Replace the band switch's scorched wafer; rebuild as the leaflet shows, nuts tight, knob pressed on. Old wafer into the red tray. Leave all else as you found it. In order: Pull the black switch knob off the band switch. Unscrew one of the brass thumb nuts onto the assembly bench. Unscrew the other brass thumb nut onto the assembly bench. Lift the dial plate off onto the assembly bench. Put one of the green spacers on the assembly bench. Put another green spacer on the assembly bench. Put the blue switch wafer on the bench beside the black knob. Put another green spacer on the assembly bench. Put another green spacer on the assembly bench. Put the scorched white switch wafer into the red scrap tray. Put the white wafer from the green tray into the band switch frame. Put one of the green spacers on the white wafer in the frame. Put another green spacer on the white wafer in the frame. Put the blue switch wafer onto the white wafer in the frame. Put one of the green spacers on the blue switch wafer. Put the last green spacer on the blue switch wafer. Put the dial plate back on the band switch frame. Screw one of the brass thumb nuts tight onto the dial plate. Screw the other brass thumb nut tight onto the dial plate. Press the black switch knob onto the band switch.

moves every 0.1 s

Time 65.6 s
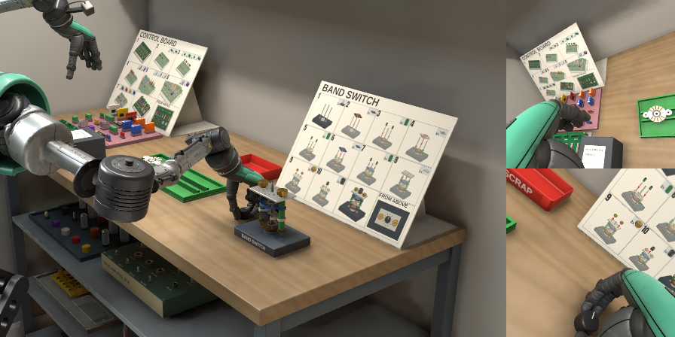C519 R497662637500600500579500561022t516528624i523565625m506565625r490543556l478542551e445611543 L394594702500600501461501408096t515512623i521394624m504394625r487393622l472396602e302567693

Ri500503500m500503500
R500498500t500498500i500503500m500503500
R500491500t500494500i500505500m500506500r500498504l500499501
R500482500t499499500i501500500m500501500r500499504l501498505
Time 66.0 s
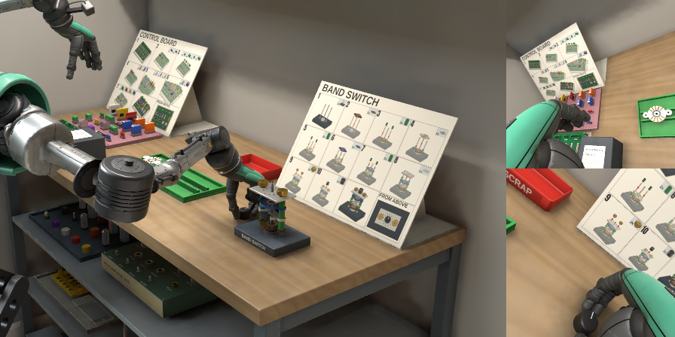C519 R497661637500600500579500561029t516525624i523569625m506569625r490542557l478542551e445611543 L395594702500600501461501408096t515512623i521394624m504394625r487393622l472396602e302567693

R500472500500502500500i500499500r500498507l500498504
R499465500500504500500l501498504
R500456500500508500500i500499500r500499505l500499505
R501450499500512500500r500500502
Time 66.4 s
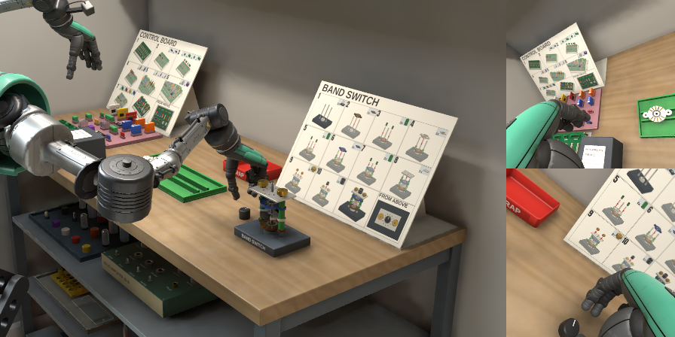C519 R497649637500600500582500557028t515525624i523569625m506569625r490540563l478539556e445611544 L395594702500600501461501408096t515512623i521394624m504394625r487393622l472396602e302567693

R503451494499514500500r500500502
R507456488499516500500e507490507
R511467480499521500500r500500501e504492503
R514478473499527500500e502495501
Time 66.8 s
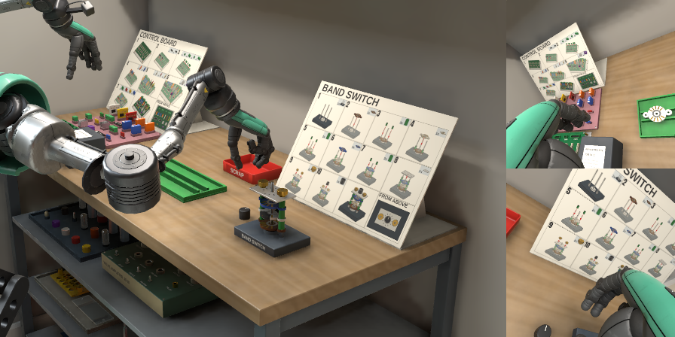C519 R500629632500600500594500534028t515525624i524568625m506569625r490540566l478539559e448608547 L394594702500600501461501408096t515512623i521394624m504394625r487393622l472396602e302567693

R519487465500530500500
R521493460499531500500
R523495457499531500500
R523496457499530499500
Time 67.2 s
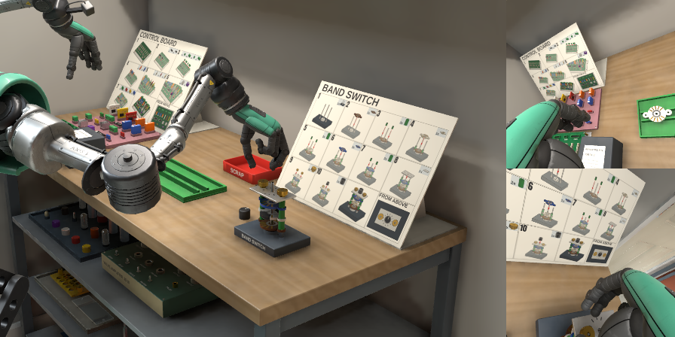C519 R508625616500600501600500491028t515525624i524568625m506569625r490540566l478539559e448608546 L395594702500600501461501408096t515512623i521394624m504394625r487393622l472396602e302567693

R521497459499529499500
R519497463499527500500
R514502474499519500500
R508508486499510500500
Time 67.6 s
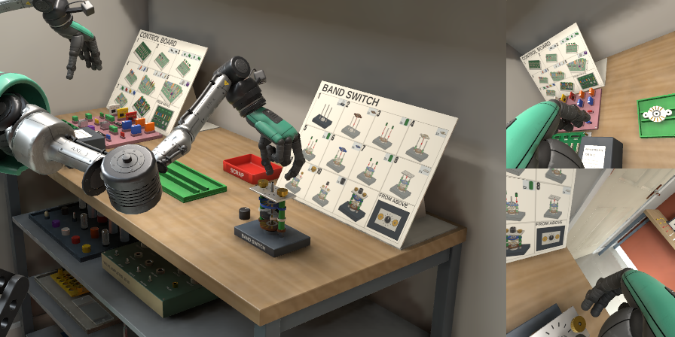C519 R515624602500600501591501458028t515525624i524568625m506569625r490540566l478539559e448608547 L395594702500600501461501408096t515512623i521394624m504394625r487393622l472396602e302567693

R503508494
R501504498e499496497
Re499496497
hold
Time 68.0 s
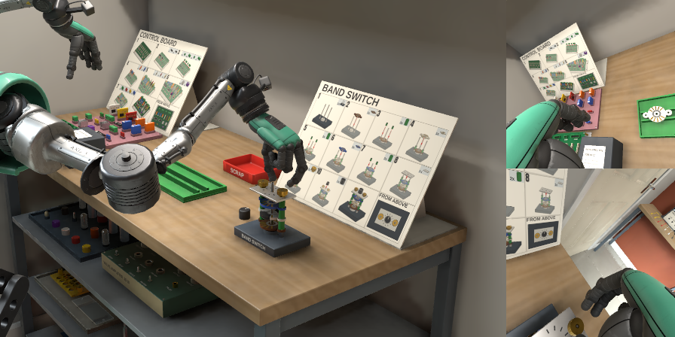C519 R516626600500600500588500453028t515525624i524568625m506569625r490540566l478539559e447607546 L395594702500600501461501408096t515512623i521394624m504394625r487393622l472396602e302567693

hold
R500506502
R500512503t500502500i500498500m500498500
R500515502t500504500i500496500m500496500
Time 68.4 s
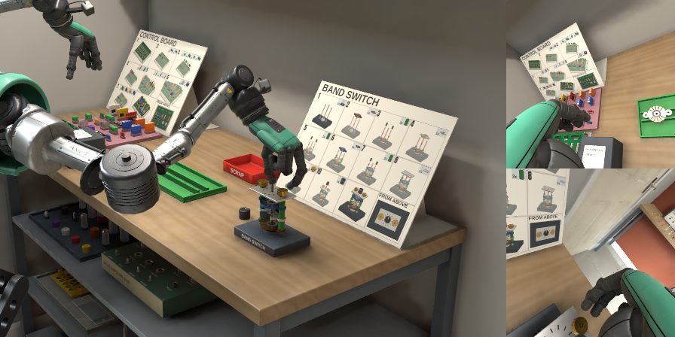C519 R516629601500600500589500454028t515526624i524568625m506568625r490540566l478539559e447608546 L395594702500600501461501408096t515512623i521394624m504394625r487393622l472396602e302567693

R500513500t500504500i500496500m500495500
R500508499t500504500i500496500m500495500
Rt500504500i500496500m500495500
Ri500496500m500501500
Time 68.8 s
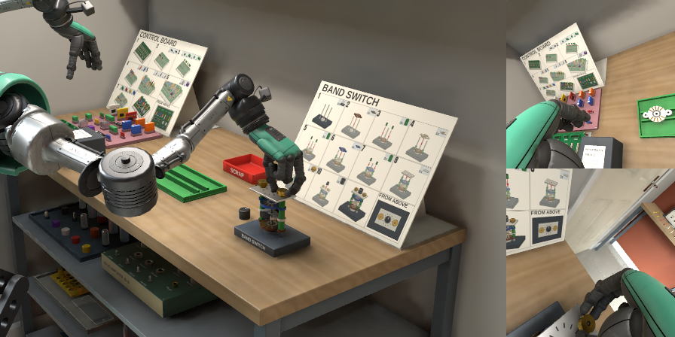C519 R516632601500600500589500454018t515530624i524563625m506564625r490540566l478539559e447609545 L395594702500600501461501408096t515512623i521394624m504394625r487393622l472396602e302567693

Ri500500499m500499499
R499500501500496500500t501506498i499498499m500496498r500500498l501501498
R499500501501476500500t501508497i499498499m500494498r500500497
R499500500501454500500t500505499i499499500m500495499l501501497
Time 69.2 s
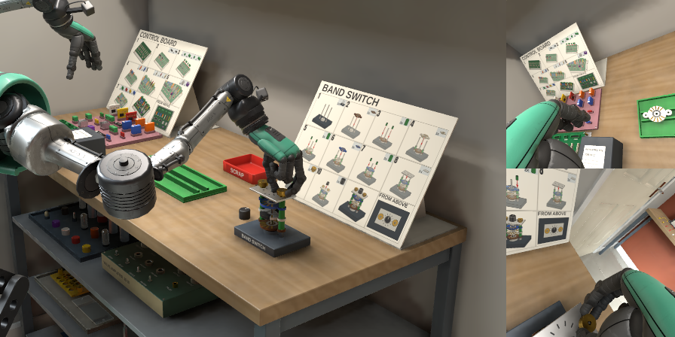C519 R516632601500600500591500459015t515533624i523561624m507564625r490540565l479539558e445611543 L395594702500600501461501408096t515512623i521394624m504394625r487393622l472396602e302567693

R499499499501442500500t500505499i500497500m500494499r500500497e476521478
R499499499501439499500t499507498i500496499m500494498r500500497l501500498
R499499499501439499500t499509497i500495499m499493498l500500498
R500499499501439499500t499511496m499493497r500500497l500500498
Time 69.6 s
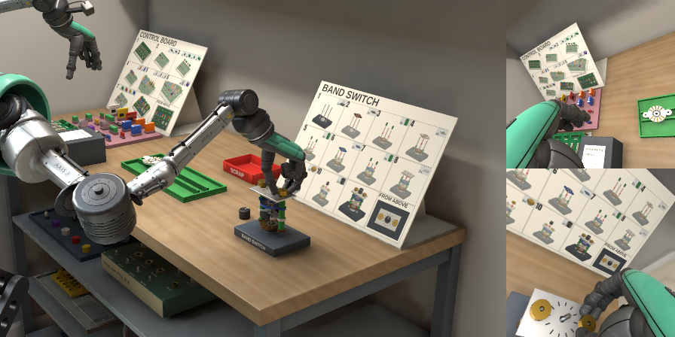C519 R516633601499600500588501548013t516533624i523560625m506562625r490540561l479540555e437618537 L394594702500600501461501408096t515512623i521394624m504394625r487393622l472396602e302567693

R500499499500439500500t499513496i499495499m499492497l500500498
R501499499501443500500t499515495i499495498r500501497l500501498e517486514
R501498500501463499500l500501498
Rt498517495i499494498m500492497r500501498l500501498
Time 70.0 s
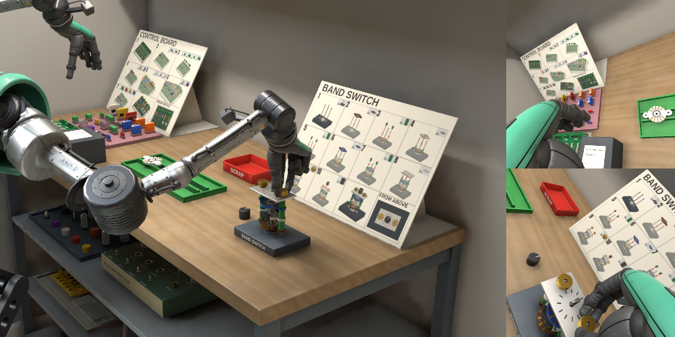C519 R516633600500600500532500595012t518533624i523559624m505561625r490541558l478541553e442615541 L395594702500600501461501408096t515512623i521394624m504394625r487393622l472396602e302567693

R501499500t497517494r500501498
Rl500501499
Rt497512496i499495498m500494497
R501499500500502500500t499504499i500498499m500498499r500500501
R501499500499507500500t500499500i500501500m500501500l500499501
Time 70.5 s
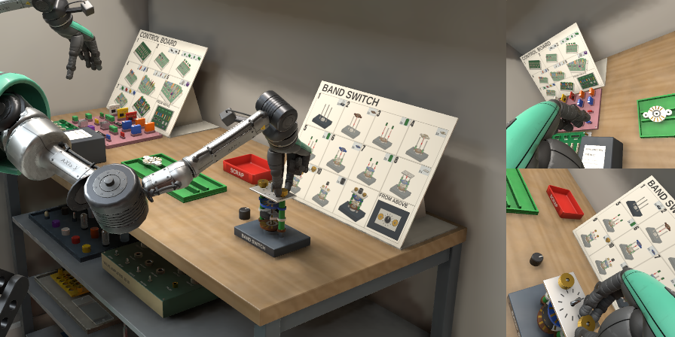C519 R516633600501600501530499595012t518533624i523559625m505561625r490542556l478542551e442615541 L394594702500600501461501408096t515512623i521394624m504394625r487393622l472396602e302567693

R500500500499527501500t500499500i500502500
R500500500499547501500t500499500i500502500m500502500
R499500500500557500500t500498500i500503500m500502500
R499499501500559500500t500497500i500504500m500504500
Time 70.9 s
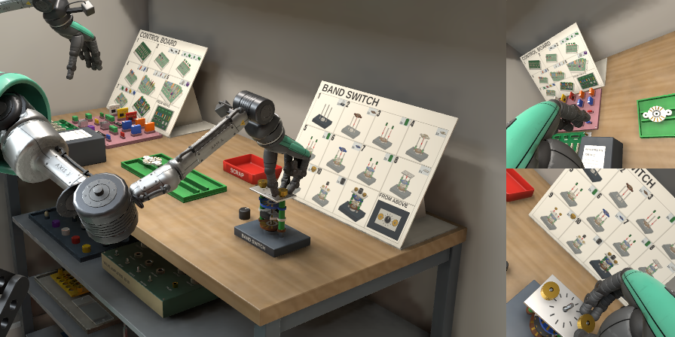C519 R516633600500600500570500572017t517530624i524561625m506563625r490542557l478541552e437618537 L395594702500600501461501408096t515512623i521394624m504394625r487393622l472396602e302567693

R500500502499560500500m500503500e505491501
R501500502499560500500t497503500i500499501m501497500r500499509l501498508
R501500501499560500500t498505500m501495500e522478517
R501500500499556500500t498505500i500497501l501499506
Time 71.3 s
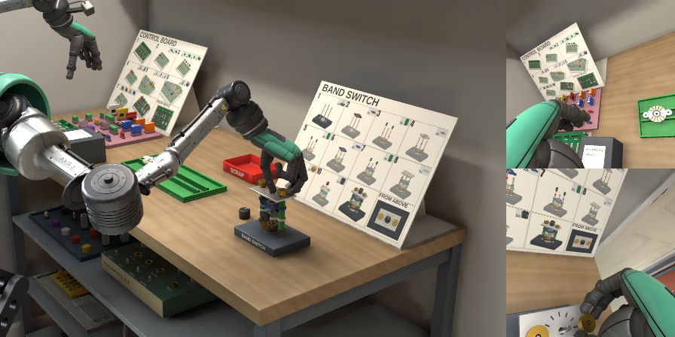C519 R516632601500600501599500484018t516531624i524563626m506564626r490540564l479539558e442613540 L395594702500600501461501408096t515512623i521394624m504394625r487393622l472396602e302567693

R500500500499534500500t500502499i500500499m500499499r500500502
R500499500499507500500t501508497i499497498m499496497r500500498l500501499
R499500499500476501500t502514495i499495497m499493496r500500497l500500497
R499499499500454501500t502516495i499494498m499491496l501500497e479518479
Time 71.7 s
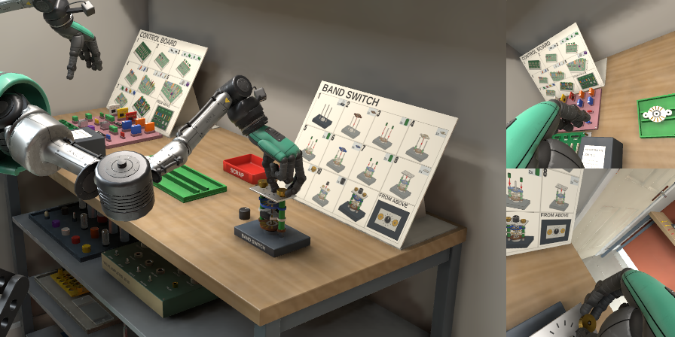C519 R516633601500600500595500469014t516533623i523561624m506563625r490541564l479539558e444611542 L395594702500600501461501408096t515512623i521394624m504394625r487393622l472396602e302567693

R498499499500443500500t501515495m500492497r500500497l501500497
R499499499500440499500t499514495i499494498r500500497l501501498
R500498499501440500500i499493498l500500498e490509493
R500499499501440500500r500500497l500500498
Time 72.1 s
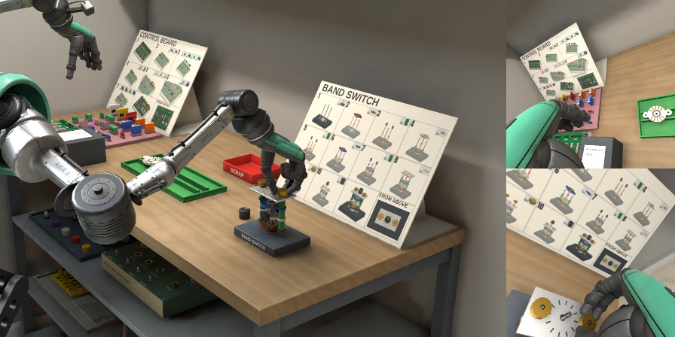C519 R516633600499600499587501549012t517534623i523561624m506562625r490540561l479540555e437617536 L394594702500600501461501408096t515512623i521394624m504394625r487393622l472396602e302567693

R501499499501440500500
R501498499502444500500t498510497i499495499m500494498
R501498500502465499500t499504499i500499500m500498500r500500501
R501498500501492499500t500500499i500501500m500501500l500500501
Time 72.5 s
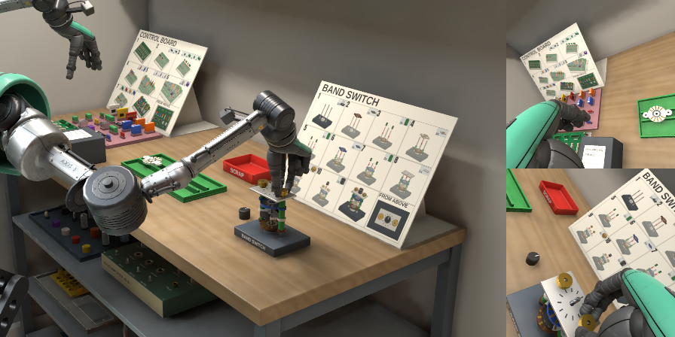C519 R516633600500600500534500594013t518533624i523561625m506562625r491540559l479540554e442615541 L395594702500600501461501408096t515512623i521394624m504394625r487393622l472396602e302567693

R500499501500523500500t500500499i500502500m500502500
R500499501499546501500t499499500i500502500m500503500e485505485
R499499501500557500500t500499500i500503500m500503500
R499499501500559500500t500499500i500501500
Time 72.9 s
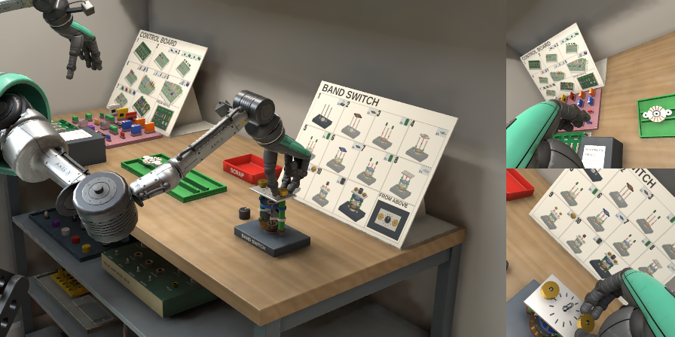C519 R516633600500600500577500564019t517531624i524563625m506565625r491540561l479540555e437617536 L395594702500600501461501408096t515512623i521394624m504394625r487393622l472396602e302567693

R500500502500560500500
R501500502500560500500t498501501i500500501m500498501r499500506l500499505
R501500501499560500500t498502501i500498501m500496500e522478517
R501500500499556500500i500497501m500495500l500500504
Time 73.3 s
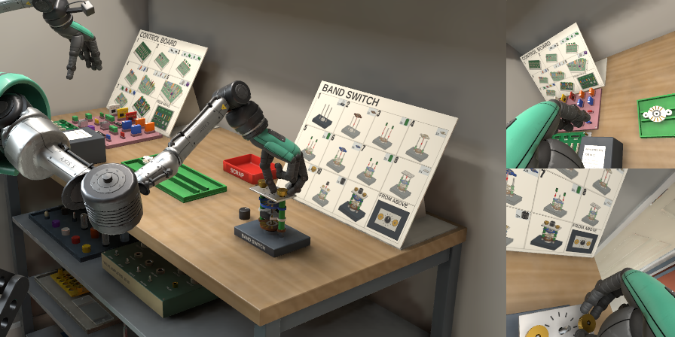C519 R516632601500600501600500495019t517531624i524564625m506565625r490540563l479539557e442612540 L395594702500600501461501408096t515512623i521394624m504394625r487393622l472396602e302567693

R500500500499534500500t499502499i500499499m500498499r500500501
R500499500499507500500t501509497i499497498m500496498r500500498l501501498
R499500500499476501500t501516494i499494497m500493496r500500497
R498499499500454501500t501516495r500500497l501500497e480516480
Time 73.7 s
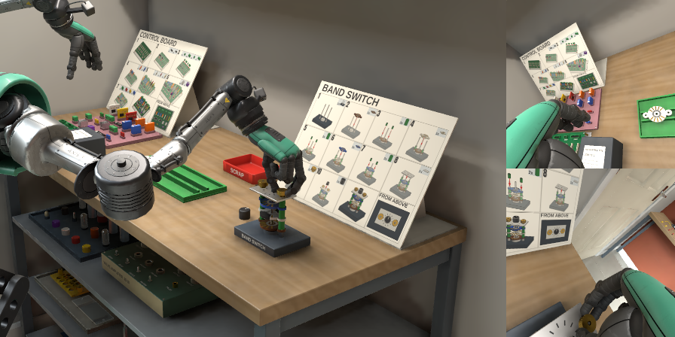C519 R516633601500600500595500469014t516533623i523561624m506563625r490540564l479540558e444610542 L395594702500600501461501408096t515512623i521394624m504394625r487393622l472396602e302567693

R498499499500443500500i499494498m500492497r500500497l501500497
R499499499500440500500r500500497
R500499499501440500500r500500497l500500498
R500499498501440500500r500500497l500500498e499504501
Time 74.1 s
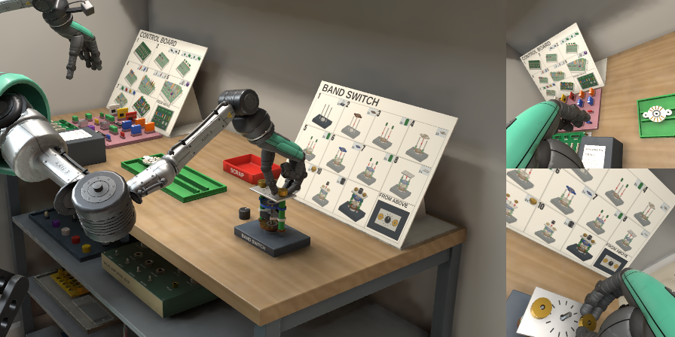C519 R516633600499600499587501549013t517534624i523561624m506562625r490540561l479540555e437617536 L394594702500600501461501408096t515512623i521394624m504394625r487393622l472396602e302567693

R501499498501440500500
R501499499501444500500t499511497i500496499m500494498
R501499500502466499500t499504499i500498500m500498499r500500501
R501499500501493500500t499500500i500501500m500501500l500500501
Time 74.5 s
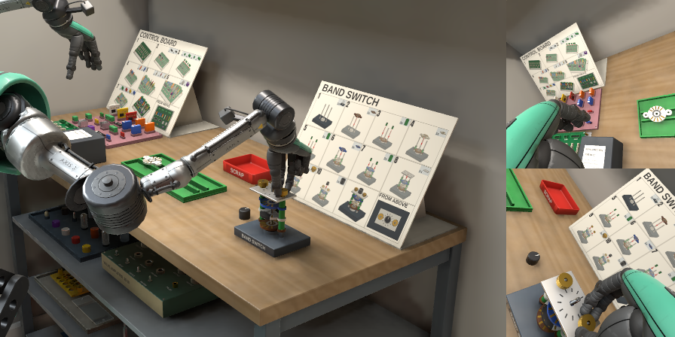C519 R516633600500600500534500594014t518533624i523561624m506562625r490540559l479540553e441615540 L395594702500600501461501408096t515512623i521394624m504394625r487393622l472396602e302567693

R500499500500523500500t499499500m500502500
R500499501500546501500t499499500i499502500m500503500e485506485
R499500501500557500500t499498500i500503500m500503500
R499500501500559500500t500499499
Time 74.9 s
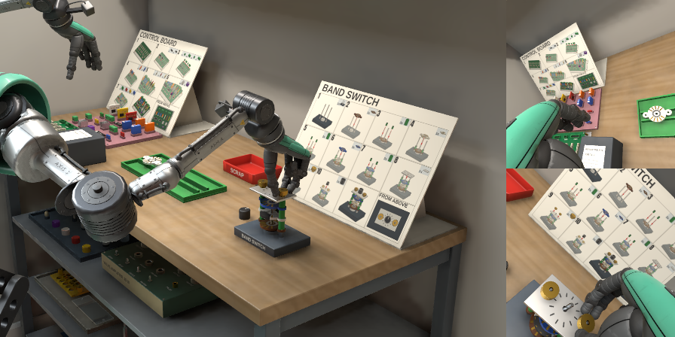C519 R516633600500600500577500564019t517531624i523563624m506565625r490540560l478540554e437617536 L394594702500600501461501408096t515512623i521394624m504394625r487393622l472396602e302567693

R500499502500560500500
R501500502500560500500t499502500i501500501m500498500r500500506l501499505e515484510
R501500501499560500500i500499501m500496500
R501500500499556500500i500498501
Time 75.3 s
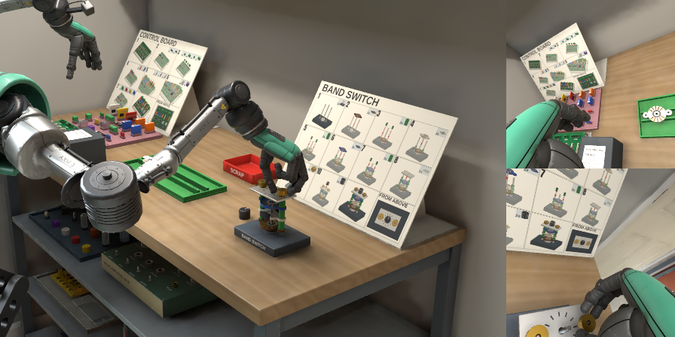C519 R516632601500600501600500495019t516531624i524565625m506565625r490540563l479539557e442612539 L394594702500600501461501408096t515512623i521394624m504394625r487393622l472396602e302567693

R501499500499534500500t499498500i500496500m500501500
R500500500499507500500t500505498i500498499m500498499r500501499l500501500
R499500499500476501500t501512496i499496498m500495498r500500497l500501498e489506487
R498499499500454501500t502519495i499493498m499491497l501500497
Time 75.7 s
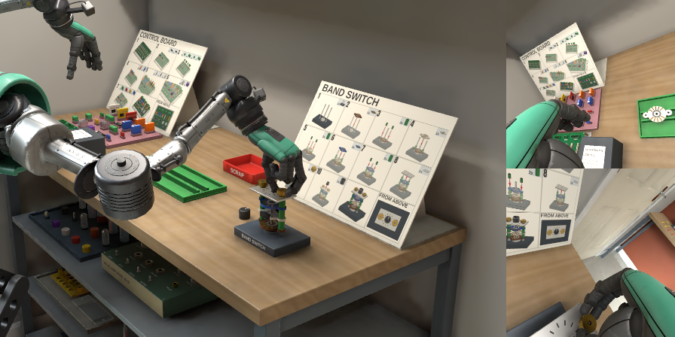C519 R516633601501600500592499461016t515532623i524562625m506564625r490540566l479539559e444610542 L395594703500600501461501408096t515512623i521394624m504394625r487393622l472396602e302567693

R498499499500443500500t501515496i499494498r500500497l501500497
R499499499500440500500t499515495i499493498r500500497
R500499498501440500500m500491496r500500497l500500497e490509493
R501499498501440500500i499495498r500500497
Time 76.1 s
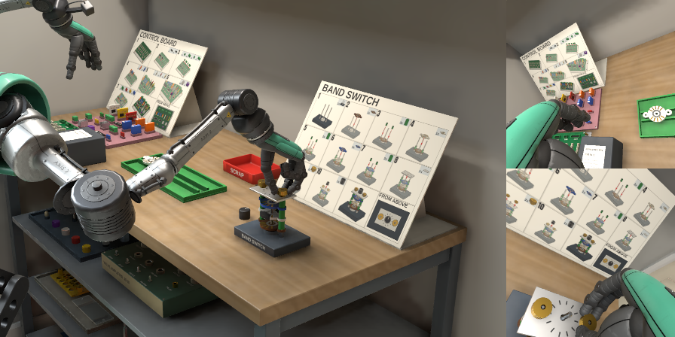C519 R516633601500600499592501539012t517535623i523560624m505563625r490540562l479539556e437616536 L394594702500600501461501408096t515512623i521394624m504394625r487393622l472396602e302567693

R501499498501440500500t498514495r500500497l500500498
R502499499501444500500t498511497i499496499m500494498
R502499500502465500500t499504499i500499500m500498500r500500501
R502499500501492500500t500500499i500501500m500501500l500500501
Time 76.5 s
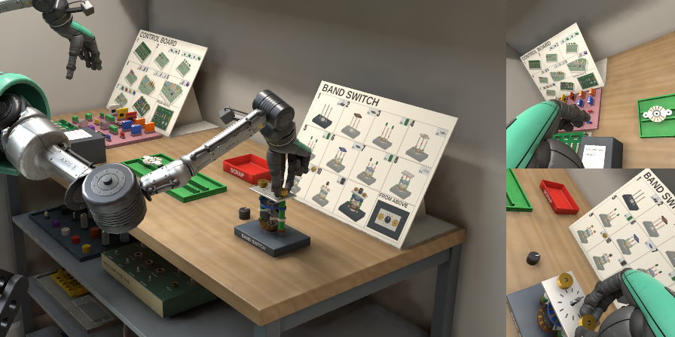C519 R516633600500600499536501593013t518534624i523560624m505562624r490540559l479539554e442614540 L394594702500600501461501408096t515512623i521394624m504394625r487393622l472396602e302567693

R501499501500524500500t499500500m500502500
R500499501500546500500t499499500i500502500m500503500e484506484
R500499501500557500500t499499500i500502500m500503500
R499500501500559500500t500499499i500503500m500502500
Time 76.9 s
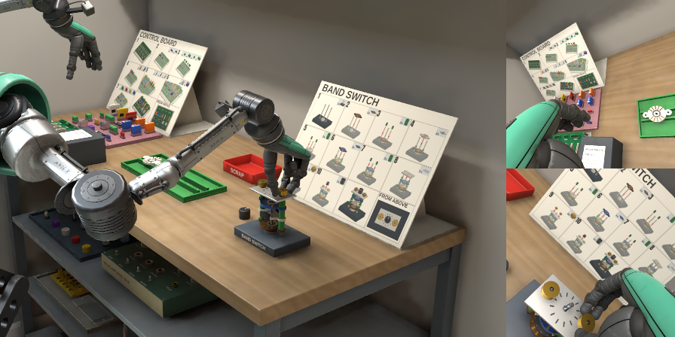C519 R516633600500600499569501572017t517531624i524562624m505565625r491540561l479539554e437616536 L395594702500600501461501408096t515512623i521394624m504394625r487393622l472396602e302567693

R500500502500560499500
R501500502500560500500t498501501i500500501m501498501r500500505l500500505
R501500501500560500500t498502501i500498501m501496501e523478519
R501500500499556500500
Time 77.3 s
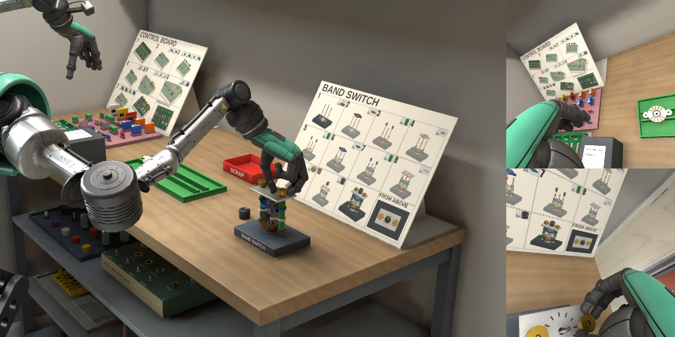C519 R516632601500600501599500484018t516531624i524564625m506565626r491540564l479539558e442611539 L395594702500600501461501408096t515512623i521394624m504394625r487393622l472396602e302567693

R500500500499534500500i500499499m500498499
R500499500499507500500t501509497i499497499m500496498r500501499l501500499
R499500500499476501500t503516495i499494498m500493497r500500497l501500497
R499500499500454501500t503518494i499493498m499492497
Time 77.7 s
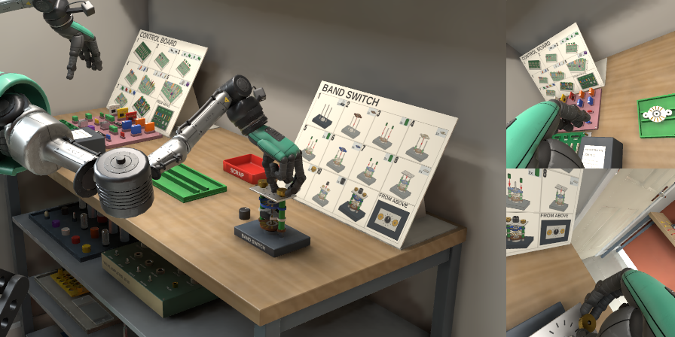C519 R516632601500600500595500469015t515533624i523561625m506563625r491540564l479539558e444609541 L395594702500600501461501408096t515512623i521394624m504394625r487393622l472396602e302567693

R499499499501443501500i499493498m499491496r500500497e478518480
R499499499501441500500t500517494r500500497l500500498
R500499500501440499500i499493498l500500498
R500499500501440499500m501492497r499500497l500501498
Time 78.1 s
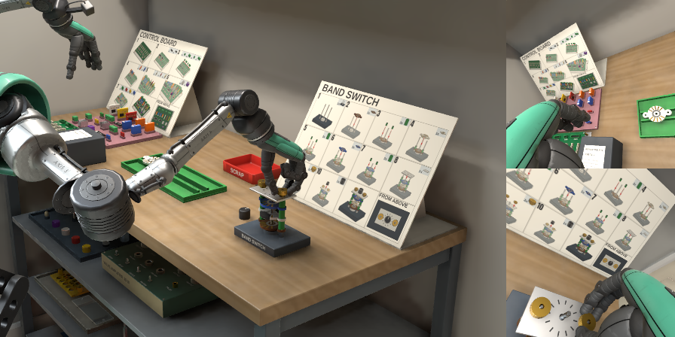C519 R516633600499600500587501549013t517534624i523561625m505562625r491540561l479539555e437616535 L395594702500600501461501408096t515512623i521394624m504394625r487393622l472396602e302567693

R500499500500440499500t499516494r499500497l501501498
R501499500500444500500e517488515
R501499500501464500500t498516494r500501498l500501498
hold
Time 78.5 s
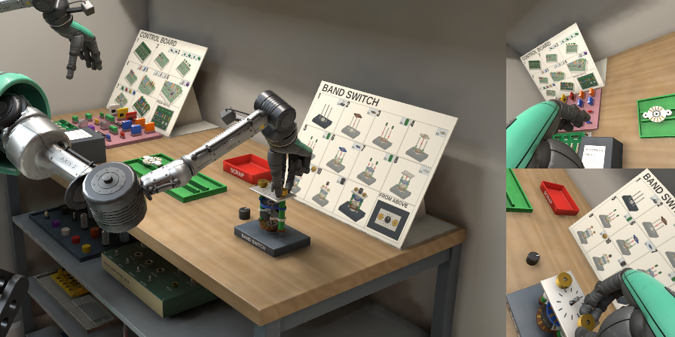C519 R516633600500600500535500594013t517533624i524560625m506562625r490540558l479540553e442613540 L395594702500600501461501408096t515512623i521394624m504394625r487393622l472396602e302567693

R500499501500497499500
Rt498517494m500494497r500501499l500501498
R500499501
R500500500500500500500
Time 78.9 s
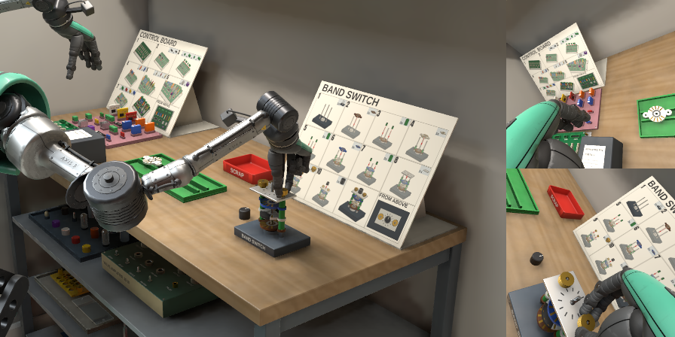C519 R516633600501600501530499595013t517533624i524560624m506562625r490541557l478541551e442613540 L394594702500600501461501408096t515512623i521394624m504394625r487393622l472396602e302567693

Rt497517494m500494498r500501499
hold
hold
R500499501499503500500t498515495i499495498r499501500
